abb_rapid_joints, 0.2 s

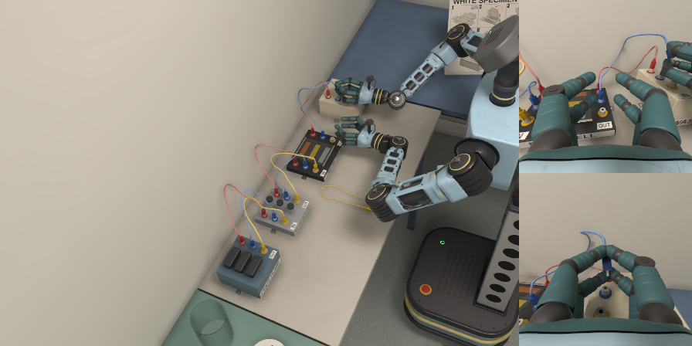R joints 63 49 -102 99 -51 -59 -143, 627 -190 143, 99 12 9, 13 -99 0, 0, tips 19 -3 130, 19 6 131, -19 8 131, -19 2 124. L joints 52 17 -97 95 -41 -75 -167, 552 -35 113, 99 -16 -1, -16 -99 0, 26, tips 18 21 131, 19 -21 131, -19 -21 131, -19 21 131. Torso joints 683. Base. Camera 1 1263 1615, 38 -51 -77, -88 -45 -13
T_ROB_R: MoveAbsJ [63.4,49.4,-102.2,99.3,-51.0,-59.3,-142.7], vmax, fine, tool0;
T_ROB_R: g_MoveTo 0.0;
T_ROB_R: Set_thumb [18.7,-3.0,129.9];
T_ROB_R: Set_index [18.6,5.7,131.0];
T_ROB_R: Set_middle [-18.6,8.2,130.9];
T_ROB_R: Set_ring [-18.6,1.9,124.4];
T_ROB_L: MoveAbsJ [51.9,17.0,-96.5,94.5,-41.3,-75.3,-166.8], vmax, fine, tool0;
T_ROB_L: g_MoveTo 25.5;
T_ROB_L: Set_thumb [18.5,20.9,131.0];
T_ROB_L: Set_index [18.6,-20.8,131.3];
T_ROB_L: Set_middle [-18.6,-20.9,131.0];
T_ROB_L: Set_ring [-18.6,20.6,131.2];
Set_torso [682.8];
Set_base [0.0,0.0,0.0];

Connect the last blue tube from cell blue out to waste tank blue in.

T_ROB_R: MoveAbsJ [63.5,49.3,-102.1,99.3,-50.7,-59.2,-142.9], vmax, fine, tool0;
T_ROB_R: Set_thumb [18.7,28.0,104.9];
T_ROB_R: Set_index [18.6,-39.3,86.5];
T_ROB_R: Set_middle [-18.6,-34.8,89.4];
T_ROB_R: Set_ring [-18.6,32.4,95.8];
T_ROB_L: MoveAbsJ [52.3,17.4,-95.9,95.8,-41.4,-75.3,-166.2], vmax, fine, tool0;
T_ROB_L: g_MoveTo 25.7;
T_ROB_L: Set_thumb [18.5,20.3,130.9];
T_ROB_L: Set_index [18.6,-20.4,131.2];
T_ROB_L: Set_middle [-18.6,-21.2,130.9];
T_ROB_L: Set_ring [-18.6,20.4,131.2];
Set_base [0.0,0.1,0.0];
